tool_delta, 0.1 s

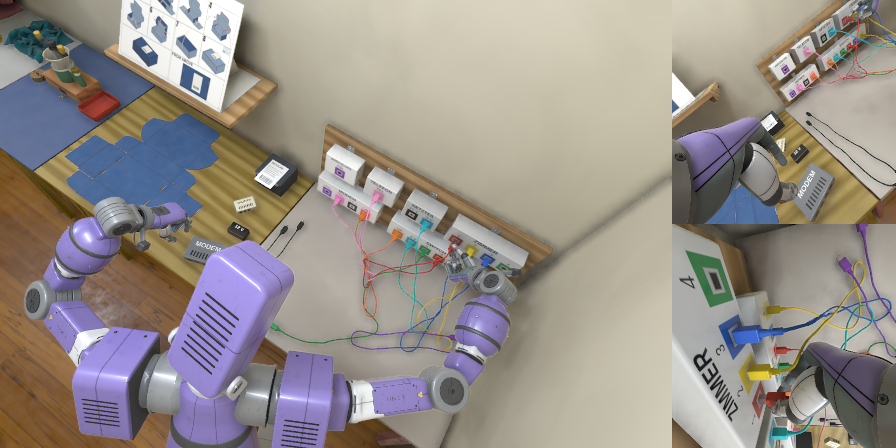R 462 1024 531, -27 14 95, -7 98 -17, 3, tips 16 33 125, 17 56 126, 7 45 62, -10 44 56. L -335 987 523, 1 100 0, -66 1 -75, 15, tips 15 -25 124, 15 -68 125, 6 -43 75, -10 -40 67. Base. Camera 1251, 9 86 50, 99 -10 0

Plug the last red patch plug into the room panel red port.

R503500502500500500497t501515495i502485495m500500501r500500500 L500500500500500500501t500501500i501500500m500500500r500500500
